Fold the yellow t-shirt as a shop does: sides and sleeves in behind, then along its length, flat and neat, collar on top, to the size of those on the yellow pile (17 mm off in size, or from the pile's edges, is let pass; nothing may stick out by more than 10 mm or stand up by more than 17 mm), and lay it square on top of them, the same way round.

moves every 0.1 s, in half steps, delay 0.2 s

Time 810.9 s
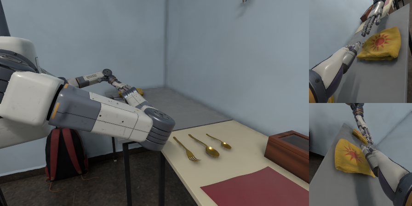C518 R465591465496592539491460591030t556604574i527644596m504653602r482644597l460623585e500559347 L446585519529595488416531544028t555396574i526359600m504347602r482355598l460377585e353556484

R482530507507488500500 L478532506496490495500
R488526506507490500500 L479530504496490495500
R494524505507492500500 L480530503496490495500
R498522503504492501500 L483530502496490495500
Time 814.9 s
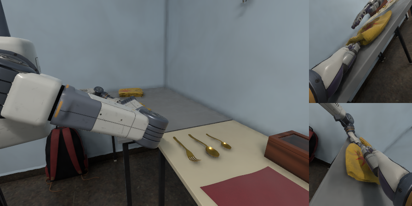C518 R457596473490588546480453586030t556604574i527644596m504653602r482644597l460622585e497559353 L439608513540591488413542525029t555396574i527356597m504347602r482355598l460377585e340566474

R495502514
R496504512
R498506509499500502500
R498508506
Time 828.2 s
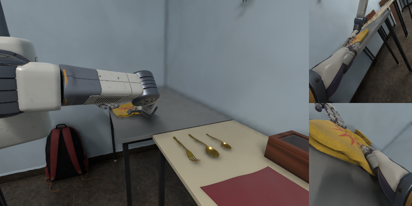C518 R479607485487588546477453585029t553604574i527644597m504653603r482645597l460623585e492534374 L419606498540590483417543535030t555396574i527356597m504346602r482355597l460377585e320560467

Rm500499500
Rm500504494 Lm500501501r500501501
Rm500505493
Rm500506491
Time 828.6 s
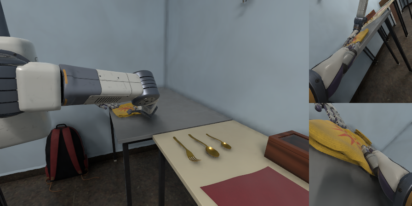C518 R479607485487588546477453585027t551605574i527644597m504649607r482645597l460623585e492534374 L419607498540590483417543535030t555396574i527356597m505347602r482354597l460377585e320560467

Rm500504493
Rm500500499
hold
Rm500501498
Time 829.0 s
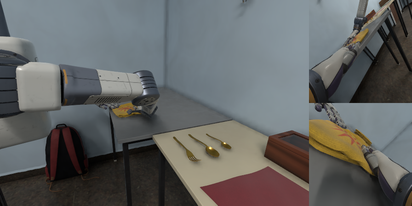C518 R479607485487588546477453585029t551605574i527644597m504653603r482645597l460623585e492534374 L419606498540590483417543535030t555396574i527356597m505347602r482355597l460377585e320560467

Rm500503495
Rm500504494
Rm500500498 Lm500501500
Rm500500499
Rm500499500
Rm500505494
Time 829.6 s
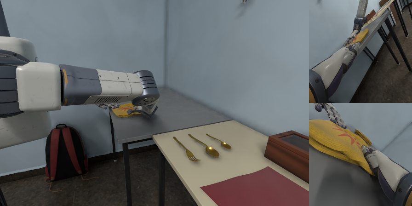C518 R479607485487588546477453585028t551605574i527644597m504651606r482645597l460623585e492534374 L420606498540590483417543535029t555396574i527356597m505347602r482355597l460377585e320560467

Rm500506492 Lm500501501
Rm500506491 Lm500501502
Rm500501498
hold
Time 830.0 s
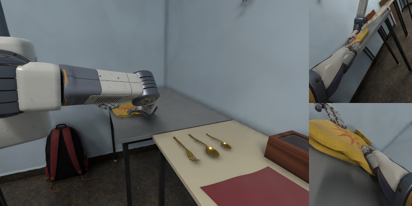C518 R479607485487588546477453585028t551605574i527644597m504652604r482645597l460623585e492534374 L420607498540590483417543535029t555396574i527356597m505347601r482355597l460377585e320560467

Rm500499500 Lm499501501
Rm500499500
Rm500504494
Rm500505493 Lm500500501
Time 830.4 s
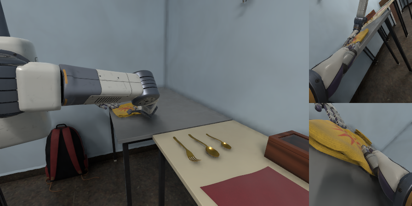C518 R479607485487588546477453585027t551605574i527644597m504650607r482645597l460623585e492534374 L419606498540590483417543535029t555396574i527356597m504347602r482355597l460377585e320560467

Rm500506491
Rm500504493
Rm500500499
hold
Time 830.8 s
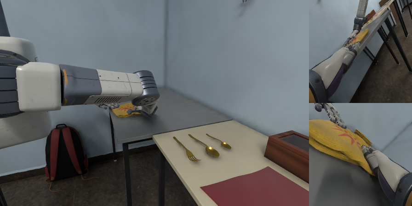C518 R479607485487588546477453585029t551605574i527644597m504652604r482645597l460623585e492534374 L419606498540590483417543535030t555396574i527356597m504346602r482355597l460377585e320560467

Rm500501498
Rm500503495 Lm500501500
Rm500504494
Rm500504494
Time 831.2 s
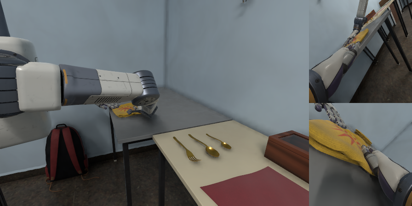C518 R479607485487588546477453585028t551605574i527644597m504650606r482645597l460623585e492534374 L419606498540590483417543535030t555396574i527356597m504347602r482355597l460377585e320560467

Rm500500499
hold
Rm500499500
Rm500504494
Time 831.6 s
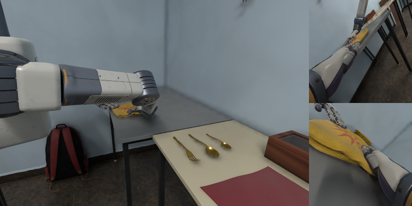C518 R479607485487588546477453585027t551605574i527644597m504650606r482645597l460623585e492534374 L420607498540590483417543535030t555396574i527356597m504347601r482355597l460377585e320560467

Rm500505493
Rm500506492
Rm500505493
Rt501500500m500500499
Lm501500501
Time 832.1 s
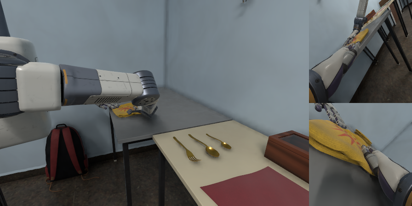C518 R479607485487588546477453585028t551605574i527644597m504651605r482645597l460623585e492534374 L420607498540590483417543535030t555396574i527356597m504347601r482355597l460377585e320560467

Rm500499500
Rm500499500
Rm500505494 Lm500501502
Rt498501500m500506492
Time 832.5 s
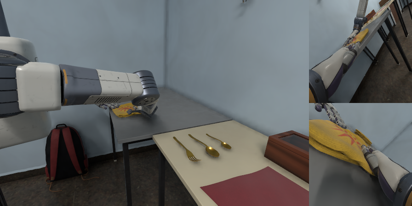C518 R479607485487588546477453585027t552605574i527644597m504649607r482645597l460623585e492534374 L419606498540590483417543535030t555396574i527356597m505346602r482355597l460377585e320560467

Rm500506491 L502500501
Rm500501498 L502490501e497486508
Rt500499501 L503480500500502503500
Rm500499500 L504472501504502505500m500501500
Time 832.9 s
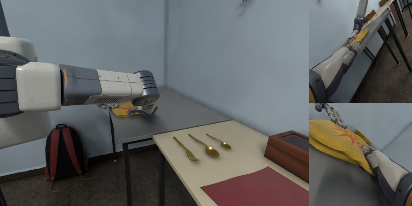C518 R479607485488588546477453585028t551606574i527644597m504652604r482645597l460623585e492534374 L420606498540590483417543535030t555396574i527356597m505347602r482355597l460377585e320559468

Rm500499500 L508466503504502505500m500500499
Rt499500501m500504494 L508462506504502505500
Rm500505492 L511460506504502505500
Rm500506491 L515458506504502505500
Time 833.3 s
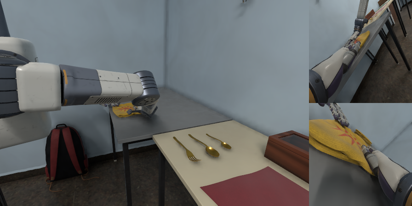C518 R479607485487588546477452585027t551605574i527644597m504649607r482645597l460623585e492534374 L420600499537592485416540537029t555396574i527356597m505348603r482355597l460377585e320553471

Rt500500501m500504493 L520458507504502505500
Rt501500500m500500499 L524458511502502507500
L526458515504500508500
Rm500499500 L531458516505500506500
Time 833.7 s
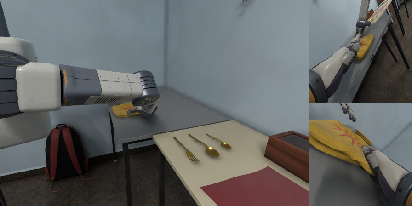C518 R479607485488588546477453585028t551605575i527644597m504653603r482645597l460623585e492534374 L424591500532594487415535539029t555396574i527356597m505347602r482355597l460377585e322548475

Rm500503496 L534460515505502506500
Rm500504494 L537462518504502505500
Rm500505493 L540464520504502505500
Rm500505493 L543468520504502505500
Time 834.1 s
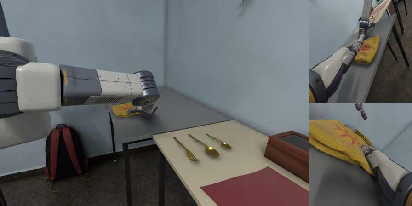C518 R479607485488588546477452585027t552605574i527644597m504650607r482645597l460623585e492534374 L429583503528595490414530541029t555396574i527356597m505347602r482355597l460377585e327546479

Rt499499501m500500499 L543470520504502505500
L543472520504502505500
L540474520504502505500
Rt499500500m500504495 L535480517502500504500
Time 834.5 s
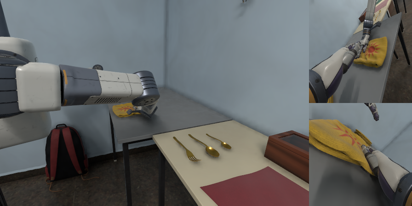C518 R479607485488588546477452585027t551605574i527644597m504651606r482645597l460623585e492534374 L439574508523597492413524543029t555396574i527356597m505347602r482355597l460377585e342549484

Rt501500500m500505493 L529484515502500504500
Rm500505492 L518490509
Rm500501498
Rt499500501
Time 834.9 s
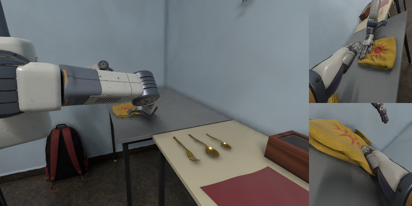C518 R479607485487588546477453585028t551605574i527644597m504651605r482645597l460623585e492534374 L445570511520598493413521544029t555396574i527356597m505347602r482355597l460377585e351550486

Rt500500501m500499500
Rm500499500
Rm500505494
Rm500506492 L500502503
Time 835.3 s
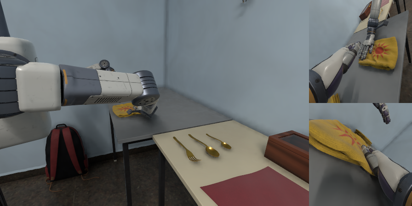C518 R479607485487588546477452585027t552605575i527644597m504649607r482645597l460623585e492534374 L446570511520598494413521544029t555396574i527356597m505347602r482355597l460377585e351550486

Rm500506491 L500504503
Rt500499500m500501498
L502502501
Rt501499500m500501498
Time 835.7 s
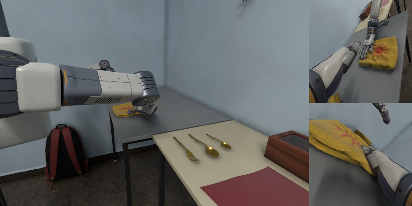C518 R479607485488588546477452585028t552605575i527644597m504652604r482645597l460623585e492534374 L445570511520598494413521544029t555396574i527356597m505347602r482355597l460377585e351550486

Rt501500500m500499500
Rm500504495
Rt499501500m500505493
Rt499500500m500506492 Le509516494
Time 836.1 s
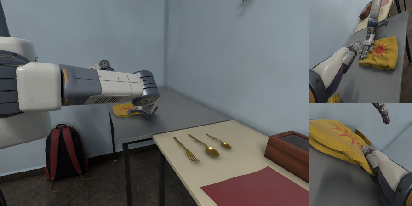C518 R479607485487588546477453585027t552605574i527644597m504649607r482645597l460623585e492534374 L446570511520598494413521544029t555396574i527356597m505347602r482355597l460377585e351550486

Rm500504494 Le518532489
Rm500499500 Le524536488
Rm500499500 Le524534488
Rt500500501m500499500 L486504505503500502500e510528487
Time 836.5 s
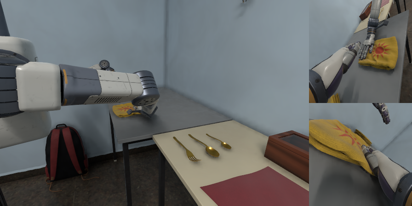C518 R479607485488588546477452585028t551605574i527644597m504652604r482645597l460623585e492534374 L446570511520598494413521544029t555396574i527356597m505347602r482355597l460377585e352553485

Rm500504495 L467508510508496503500e483516490
Rm500505493 L455512516511494506500
Rt500499501m500505492 L454512518514494505500
Rm500504493 L457512517514496505500
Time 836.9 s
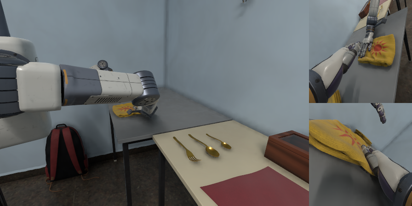C518 R479607485488588546477452585027t552605574i527644597m504651606r482645597l460623585e492534374 L440572513518598499411517543029t555396574i527356597m505347602r482355597l460377585e351559482

Rm500500499 L457512517514496505500
L456510519515494504500
Rm500499500 L456510519515494504500
Rm500504495 L453510519516494505500
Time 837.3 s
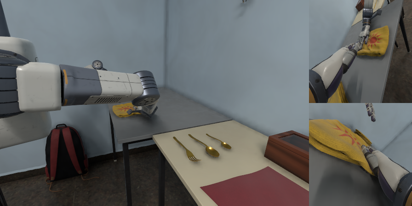C518 R479607485487588546477453585027t551605575i527644597m504650606r482645597l460623585e492534374 L430574517515598510409510541029t555396574i527356597m505347602r482355597l460377585e341556481

Rt500500499m500505493 L454510521516494505500
Rm500505492 L456508519516496505500
Rt499501500m500500499 L454508518518496506500
Rt499501500 L452506521518496506500
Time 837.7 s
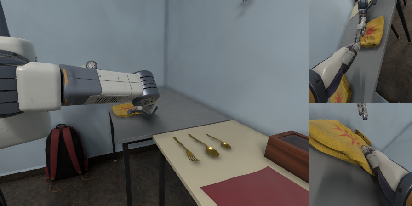C518 R479607485487588546477453585028t550605574i527644597m504652605r482645597l460623585e492534374 L420576522511597522407502538029t555396574i527356597m505347602r482355597l460377585e331554478

L450506520518494506500
Rt501499500m500504494 L450506520518494506500
Rt501499501m500505493 L453506519518496506500
Rm501506492 L450506517520496507500
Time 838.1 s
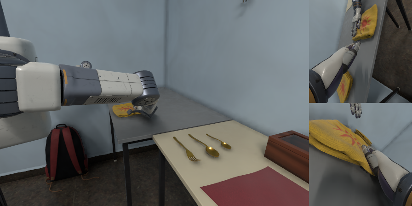C518 R479607485488588546477452585026t551606574i527644597m504649607r482645597l460623585e492534374 L409577526506593536406493534029t555396574i527356597m505347602r482355597l460377585e323553473

Rt500500501m500504494 L446508515518496509500
Rt500499501m500499500 L443512512520496510500
Rm500499500 L441516508522496511500
Rm500499500 L440520503523498513500
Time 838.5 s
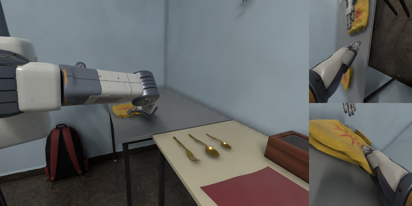C518 R479607485487588546477452585027t551605574i527644597m504651605r482645597l460623585e492534374 L397578530500587549406483529029t555396574i527356597m505347602r482355597l460377585e318557467

Rt500500501m500504494 L440524500523498513500
Rt499501500m500505493 L441526495522498514500
Rt500501500m500506492 L442526491524498515500
Rt500500499m500505493 L443528489524500515500
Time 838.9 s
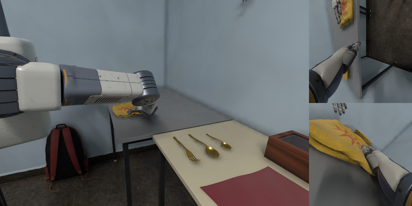C518 R479607485487588546477452585027t551605575i527644597m504651606r482645597l460623585e492534374 L383582530491577563408470524029t555396574i527356597m505347602r482355597l460377585e312564456

Rt500499500m500500499 L448528489524500515500
Rt500499500 L454528488522502514500
Rt502499501m500499500 L461528485522502514500
Rt500500501m500499500 L467524487522504514500
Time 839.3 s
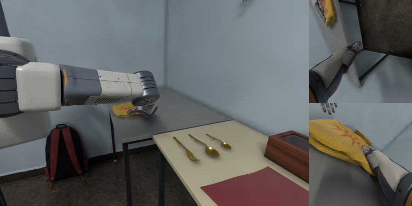C518 R479607485487588546477452585027t550605574i527644597m504650606r482645597l460623585e492534374 L372588528484564576412457518029t555396574i527356597m505347602r482355597l460377585e306569443

Rm500505493 L476522489520506513500
Rt500499500m500506492 L483520492522506511500
Rt500499500m500506491 L488520493523508510500
Rm500504494 L492522494523508510500
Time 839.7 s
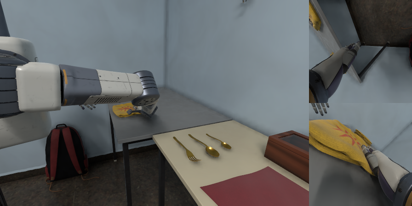C518 R479607485487588546477452585027t551605574i527644597m504651605r482645597l460623585e492534374 L366592526482548585417446513029t555396574i527356597m505347602r482355597l460377585e303571432

Rt499501500m500499500 L493524492523508510500
Rm500499500 L495524494524508511500
Rm500499500 L496526492523508513500
Rt501499501m500504495 L499526492523508513500
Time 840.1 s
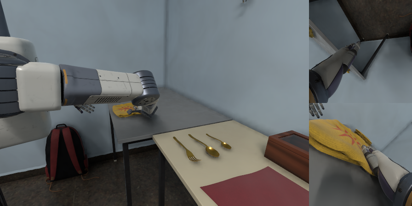C518 R479607485487588546477453585026t550606574i527644597m504650607r482645597l460623585e492534374 L364596525484531594422438507029t555396574i527356597m505347602r482355597l460377585e302574422

Rm500505493 L500524490524510511500
Rm501505492 L503524490524510511500
Rm500501498 L505524486525510514500
Rm500499500 L511520486525512514500
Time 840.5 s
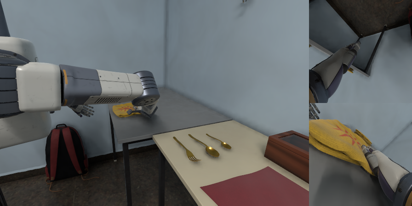C518 R479607485487588546477452585028t551605574i527644597m504652605r482645597l460623585e492534374 L364600523488513599428431500029t555396574i527356597m505347602r482355597l460377585e304577413

L515518484523514513500
Rm500504495 L519518482523514513500
Rm500505493 L523516480523516513500
Rm500505492 L530512477522518511500
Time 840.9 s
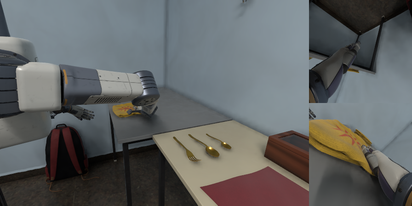C518 R479607485487588546477452585027t551605574i527644597m504649607r482645597l460623585e492534374 L367603520497494600435425493029t555396574i527356597m505347602r482355597l460377585e307581404

Rm500504494 L533510477522518511500
Rm500499500 L537510475523518510500
Rm500499500 L538506473524518508500
Rm500499500 L539504472525520507500
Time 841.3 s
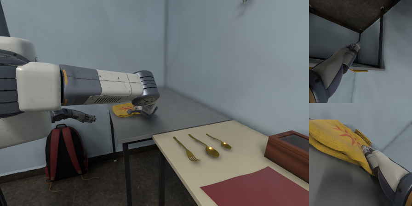C518 R479607485487588546477453585028t551605574i527644597m504651605r482645597l460623585e492534374 L375605514511477597440421488029t555396574i527356597m505347602r482355597l460377585e311583398

Rt501500500m500504494 L540502470525520507500
Rm500505493 L541502466526518505500
Rm500506492 L539500465526516505500
Rm500504493 L538496463528516503500
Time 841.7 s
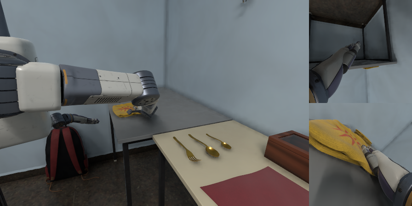C518 R479607485487588546477452585027t552605574i527644597m504651606r482645597l460623585e492534374 L384605507525460588441421481029t555396574i527356597m505347602r482355597l460377585e316586392

Rm500499500 L536494462528516503500
Rm500499500 L535492461528516503500
Rm500499500 L533490463525514504500e516504482
Rm500504494 L531488463523512503500
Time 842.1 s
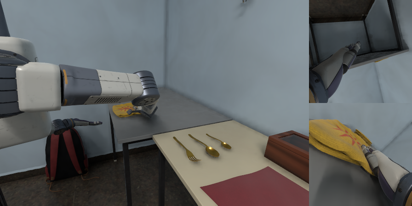C518 R479607485488588546477452585027t552605574i527644597m504650606r482645597l460623585e492534374 L391603499535446576441424473029t555396574i527356597m505347602r482355597l460377585e321588387

Rm500505493 L527486465522512501500
Rm500505492 L524484465522510501500
Rm500504494 L524482465520510500500
Rm500499500 L524482465520510500500e507498488
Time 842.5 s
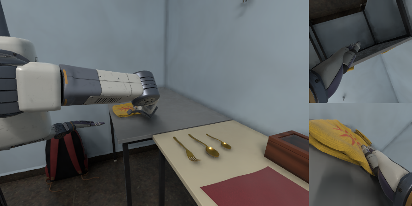C518 R479607485488588546477452585028t552605574i527644597m504651605r482645597l460623585e492534374 L398599490543433561439429465029t555396574i527356597m505347602r482355597l460377585e326589382

Rm500499500 L522482464520508500500e496496495
Rm500499500 L518484466517508500500e491494498
Rm500504494 L518484466517508500500e489494502
Rm500505493 L518484466517508498500e493496500
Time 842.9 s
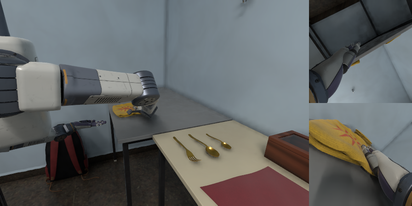C518 R479607485488588546477452585026t552605574i527644597m504649607r482645597l460623585e492534374 L403595482545426550437434460029t555396574i527356597m505347602r482355597l460377585e326589380

Rm500506492 L517484468517508498500e501498496
Rm500504494 L516484469515506496500e503498492
Rm500499500 L515484471514506498500e498498496
Rm500499500 L510490480510504497500e494498501
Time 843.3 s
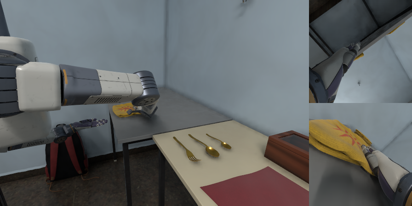C518 R479607485488588546477452585028t552605574i527644597m504652604r482645597l460623585e492534374 L407590474547419536433441455029t555396574i527356597m505347602r482355597l460377585e325587379

Rm500499500 L503496492e496498502
Rm500504494 Le499500502
Rm500505493 L502500501
Rm500506492
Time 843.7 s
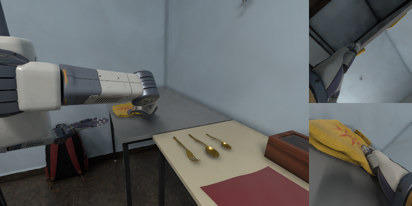C518 R479607485488588546477452585026t552605574i527644597m504649607r482645597l460623585e492534374 L408589471546417532432444454029t555396574i527356597m505347602r482355597l460377585e325587379

Rm500504493 Lt501501501i501500500
Rm500500499 Lt505504502i503499499m500499499r500499500
Lt508507505i505498497m500498497r498498498l498500500
Rm500499500 Lt510511509i506498497m501497496r496498497l495500499
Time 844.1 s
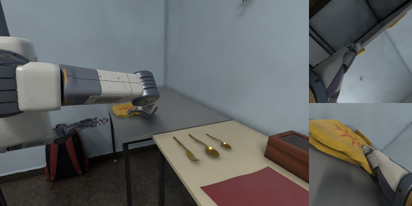C518 R479607485488588546477452585028t552605574i527644597m504652604r482645597l460623585e492534374 L408589471546417532432444454030t556397575i527356597m505347602r482355597l460377585e325587379

Rm500504495 Lt509511508i505499498m501497497r496498497l492499498
Rm500505494 Lt506508505m501498498r497497496l493499497
Rm500505493
Rm500500499 Lt501502501
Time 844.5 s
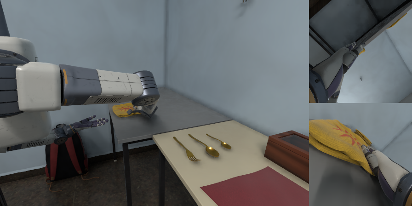C518 R479607485488588546477452585027t552605574i527644597m504651605r482645597l460623585e492534374 L408589471546417532432444454045t567409584i534354594m506343598r478353595l452376582e325587379

Lt505503500
Lt506497487
Rm500504494 Lt507501491
Rm500505493 Lt507504496
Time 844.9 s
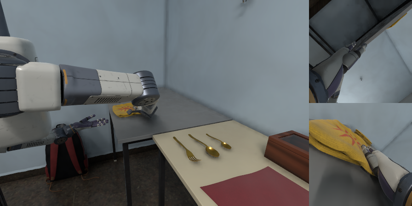C518 R479607485488588546477452585026t552605574i527644597m504649607r482645597l460623585e492534374 L408589471546417532432444454047t572411582i534354593m506343598r477352593l451376581e325587379

Rt499499501m500505492 Lt506507503
Rm500504494 Lt506508503
Rm500499500 Lt505508503
Rt500500501m500499500 Lt506508502
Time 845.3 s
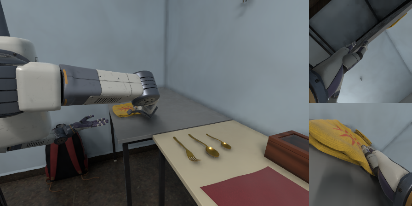C518 R479607485488588546477452585028t551605574i527644597m504652604r482645597l460623585e492534374 L408589471546417532432444454051t578414578i534354593m506343598r477352593l451376581e325587379

Rt499501500m500499500 Lt506508501
Rm500504494 Lt507508500
Rt501500500m500505493 Lt507508498
Rt501499500m501506492 Lt507508497
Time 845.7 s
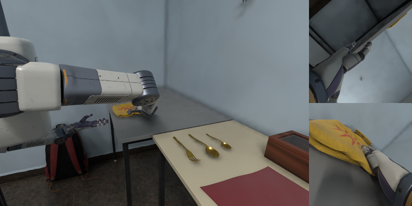C518 R479607485487588546477452585026t550606574i527644597m504649607r482645597l460623585e492534374 L408589471546417532432444454061t586425580i534354593m506343598r477352593l451376581e325587379

Rm501505492 Lt507508497
Rt501499500m500500499 Lt507508497
Rt501500500 Lt507509496
Rt499500500 Lt506508496
